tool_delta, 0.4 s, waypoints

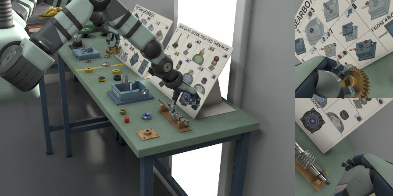R 131 603 1233, -1 100 -1, 92 2 40, 70, tips 13 -2 105, 20 80 105, 5 80 105, -8 34 55. L -166 584 1882, 1 100 0, -70 0 -71, 23, tips 12 -20 105, 20 -55 105, 4 -57 106, -9 -36 47. Base. Camera 695, 0 42 91, 100 -1 0

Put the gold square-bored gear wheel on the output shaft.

R500507508500500500501t500500500i500500500m500501500r500501500 L582552483500500505485t502473490i497515494m501513495r500500500
